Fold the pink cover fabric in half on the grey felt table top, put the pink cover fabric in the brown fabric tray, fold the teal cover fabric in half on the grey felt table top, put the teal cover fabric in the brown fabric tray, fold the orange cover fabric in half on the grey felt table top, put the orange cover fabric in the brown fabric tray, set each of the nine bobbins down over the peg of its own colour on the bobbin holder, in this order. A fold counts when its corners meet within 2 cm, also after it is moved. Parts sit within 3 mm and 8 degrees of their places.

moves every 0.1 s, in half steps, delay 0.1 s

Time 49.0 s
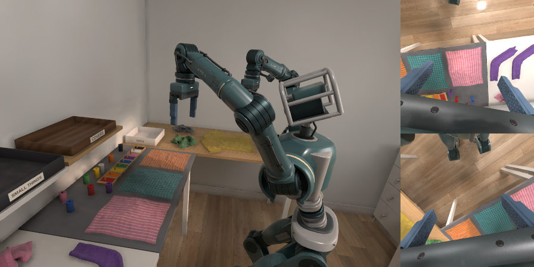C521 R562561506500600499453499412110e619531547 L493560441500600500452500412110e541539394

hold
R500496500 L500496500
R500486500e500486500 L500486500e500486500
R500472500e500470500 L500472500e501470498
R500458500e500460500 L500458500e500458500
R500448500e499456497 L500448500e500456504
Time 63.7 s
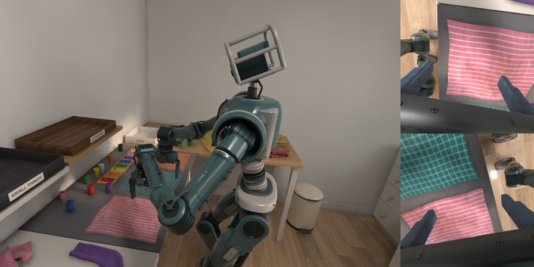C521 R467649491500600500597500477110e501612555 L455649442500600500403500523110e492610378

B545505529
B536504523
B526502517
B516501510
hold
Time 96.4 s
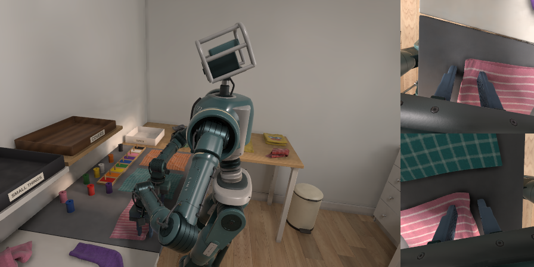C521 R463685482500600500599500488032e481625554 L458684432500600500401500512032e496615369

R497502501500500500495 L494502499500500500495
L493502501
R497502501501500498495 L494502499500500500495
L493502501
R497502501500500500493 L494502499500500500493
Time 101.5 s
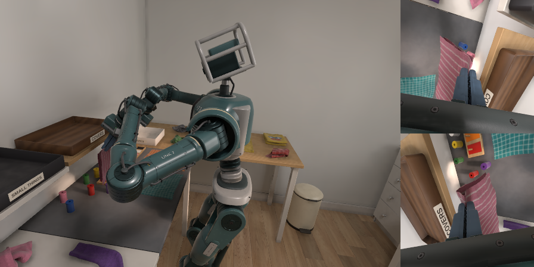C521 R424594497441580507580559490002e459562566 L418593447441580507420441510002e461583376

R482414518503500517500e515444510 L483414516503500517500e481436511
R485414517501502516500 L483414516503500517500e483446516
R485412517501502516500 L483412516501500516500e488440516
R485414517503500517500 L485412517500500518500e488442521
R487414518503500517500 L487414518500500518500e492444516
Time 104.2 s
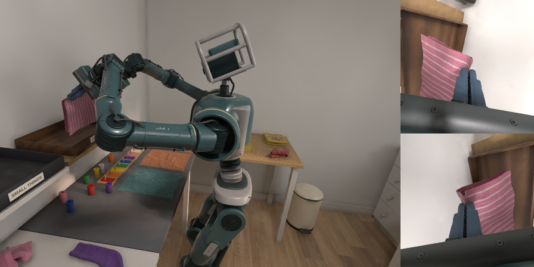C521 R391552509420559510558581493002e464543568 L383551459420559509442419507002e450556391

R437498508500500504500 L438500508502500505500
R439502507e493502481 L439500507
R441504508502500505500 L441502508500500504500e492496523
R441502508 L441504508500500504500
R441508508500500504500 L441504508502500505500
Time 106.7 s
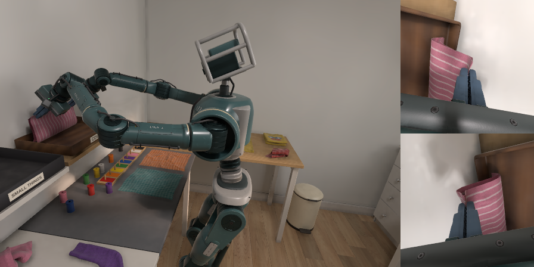C521 R356573513424565509564576492002e456555550 L348572463425565509435424508002e442563411

R532526498498500486500 L533528496498500486500e502500486
R532530498499500484500 L533530496499500484500
R531532495499500484500 L531530495497500483500
R531534495498500481500 L531532495498500481500
R530532497498500481500 L530532497498500481500
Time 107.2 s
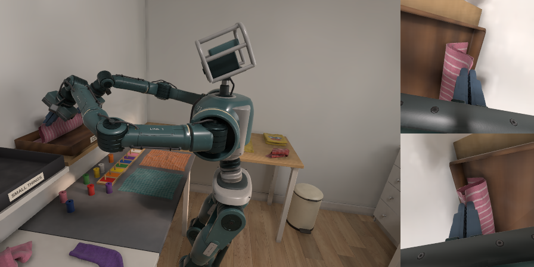C521 R364581512434575508574567491002e457556554 L357580462434575508426434509002e443564407

R530532497498500481500 L530532497497500483500
R530530497497500483500 L530532497497500483500
R530530497497500483500 L530532497500500482500
R530530497499500484500 L530530497500500482500
R529530496499500484500 L529528496499500484500
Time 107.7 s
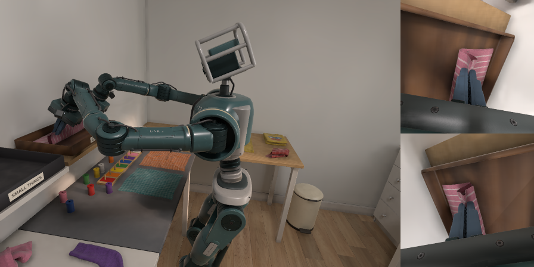C521 R373590511447585506584553489002e457559555 L366589461447585507416447510002e443567406

R528528498499500484500 L529528496496500485500
R526526497499500484500 L527526495496500485500
R523524498498500486500 L523524498498500486500
R520520496498500486500 L519520498500500487500
R514516498499500488500 L516516499499500488500
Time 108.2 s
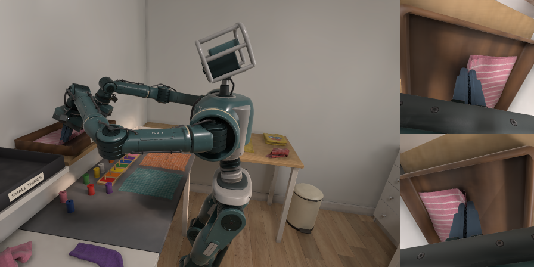C521 R380597510459591505591541489002e456562556 L373596460459591505409459511002e443569405

R512514499499500488500 L512512499498500490500
R511512501498500490500 L509512500498500490500
R509510500499500493500 L509510500500500491500
R507508499501500494500 L508508497499500493500
R505506498500500496500 L505506498498500495500
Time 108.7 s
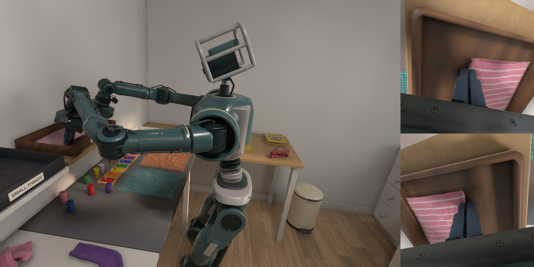C521 R382600510467594504594533488002e456563555 L375599460467594504406467511002e443570406

hold
R500504500499500497500
hold
L501506498
R500504500500500500510 L501506498501500498510
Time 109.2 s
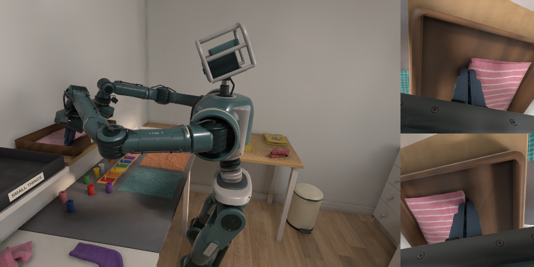C521 R383600510469595504594531488002e456563554 L376599460469595504406469512002e443570406

R504502500500500500508 L505504498501500498508
R507500499500500500511 L508500497498500499516
R507496499e503490508 L507498499
R509494500500500500513 L507494499500500500518e502492492
R507488499500500500500 L507490499
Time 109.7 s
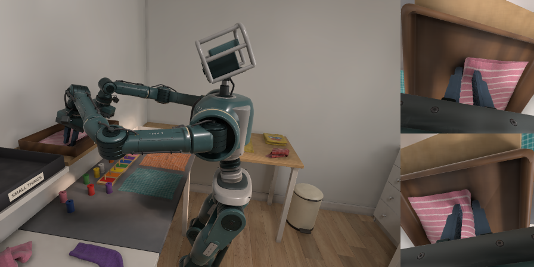C521 R385599509469595504594531488023e456563555 L378598459469595504406469512023e443570406

R507482499500500500505 L505482498500500500505
R507472499 L507472499
R507460499499500502505 L509462500501500503505
R507454499501500503500 L509454500500500504500
R507454499501500503506 L507452499500500504506
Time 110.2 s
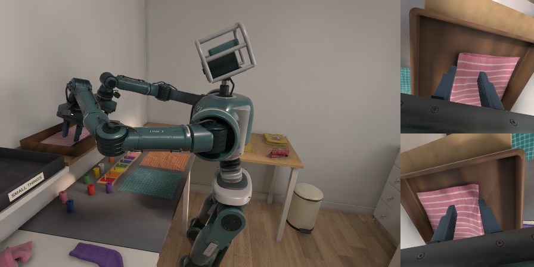C521 R387592509468595503594532488037e457559556 L380591459468595504406468511037e443566404

R509452500502500505500 L507452499500500504500
R512452499501500507505 L509452500501500507505
R514452498500500509500 L514452498502500510500
R516456499501500512500 L517454497501500512500
R514464498502500510500 L512466497500500509500
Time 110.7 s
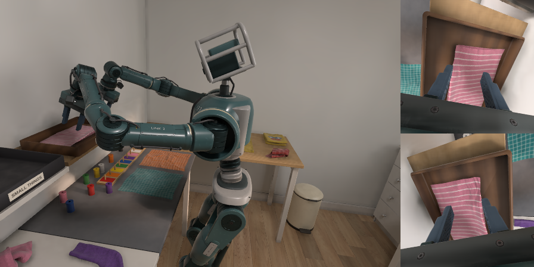C521 R390579509462593505592538489048e458553558 L383578459462592505408462511048e444561403

R509478500501500507500 L509478500501500507500
R504490500 L504490500
L501498498500500500503
L500500500
hold
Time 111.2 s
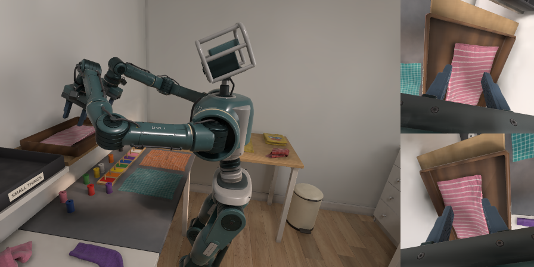C521 R392575509458591505590542489048e459551560 L384574458458591505410458511051e445559401

hold
hold
R510500498 L510502498
R521502497 L521504497
R536506495 L536506495
R546510495 L547510494
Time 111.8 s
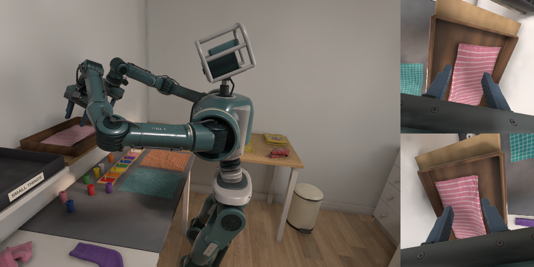C521 R395575508458591505590542489048e459551561 L388574458458591505410458511051e445560400

R551516495e507506528 L552516494e515506469
R549522494e508506526 L552522494e516498466
R547526494 L547526494e516498466
R543530494 L542528496e514504471
R537534496 L537534496e512514475
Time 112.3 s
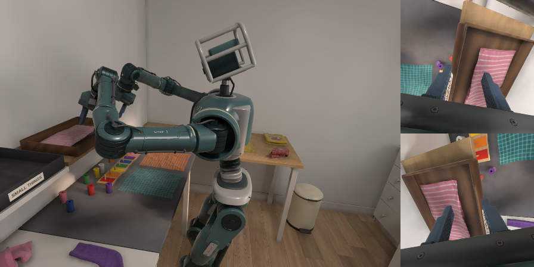C521 R408580506458591505590542489048e461553567 L401579456458590505410457511051e449561391

R530536497 L533538496e509520480
R526540497 L526540497e509520480
R521540497 L521540499
R514542498 L513540500
R505538498 L507538499
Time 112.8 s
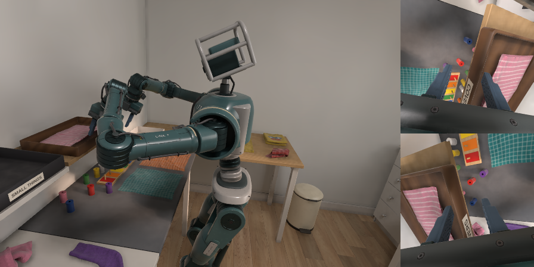C521 R416591506458591505590542489048e462558571 L408590456458591505410458511051e452565386

R500534500 L501534498
R499530502 L500532500
R497528501 L497528501
R496524500 L496524500
R491516500 L491516500
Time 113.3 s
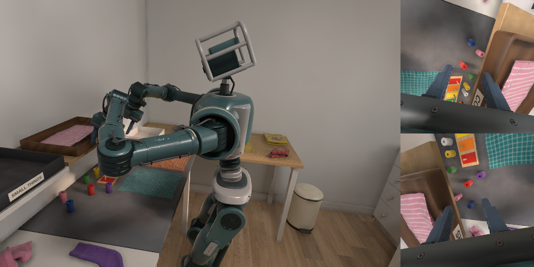C521 R416600506458591505590542489048e462563572 L408599456458591505410458511051e453570384

R486508502 L488508501
R486502502 L485502504
R486502502500500500503 L483502503
R484502501500500500503 L483502503
R484502501 L486502502
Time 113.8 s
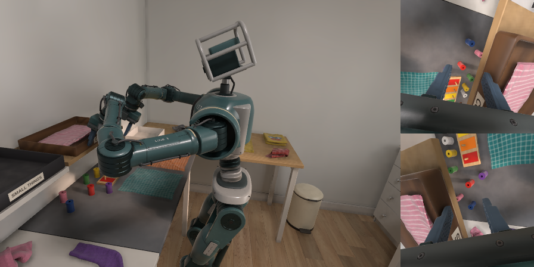C521 R412601506458591505590542489051e461564572 L405600456458591505410458511051e452571385

R486500502 L487500500
R488502503 L487500500
R488502501 L487500500
R488500501 L488502503
R488500501 L488502503
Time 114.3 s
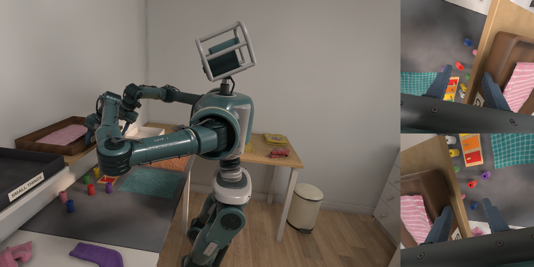C521 R409601506458591506590542489051e461564571 L402600456458591505410458511051e451571386

R488500501 L490502502
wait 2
L498500499
hold
L500500500
R511500501 L511500501
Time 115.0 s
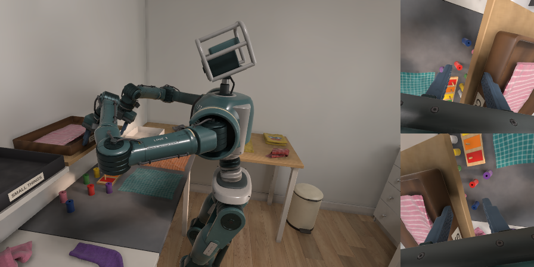C521 R407601507458591505590542489051e461564570 L400600457458591505410458511051e451571387

R526502501 L526502501
R546506506 L548504505
R561510511 L563510512500500500503
R566522529498500499500 L564522528501500498500
R562534543499500497503 L560534542500500496500
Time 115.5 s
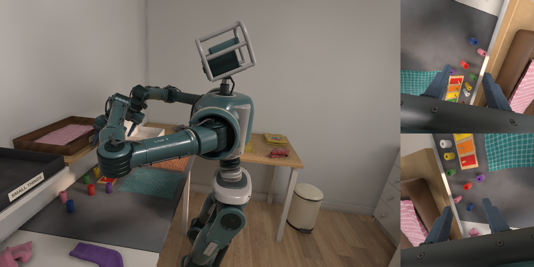C521 R418603508458591505590542489051e463566575 L411602459458591505410458511054e452572386

R552548549499500493500 L554548550499500493500
R543558549499500488504 L547556551498500490500
R539564549500500487500 L540562550499500488500
R537564548500500487500 L539564549498500486503
R534564549498500486500 L536564550498500486500
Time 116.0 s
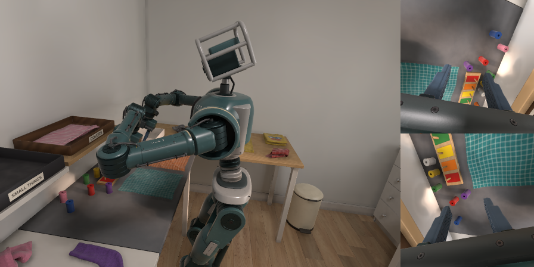C521 R431617522465594504593535489055e472573589 L424616472465594504407465511054e448579395

R532566553499500484500e546522544 L535564552498500486500
R532566555499500484500e548518543 L533564556499500484500
R532564555499500484503e548516538 L532564555499500484500
R531562557499500484500 L532564555499500484500
R529564556499500484503 L531562557499500484503
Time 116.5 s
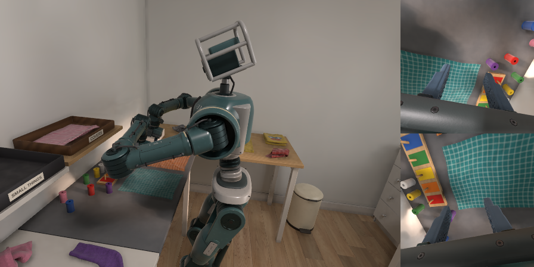C521 R441635536480598503597521488058e484579600 L433634486479598502403479512057e445588409

R527564555498500481500 L529562556500500482500
R524562556498500481500 L526562552498500481500
R521556550497500483500 L522556548498502481500
R518548542499500484500 L518546542499502484500
R511532527501500489500 L513532528500500491500
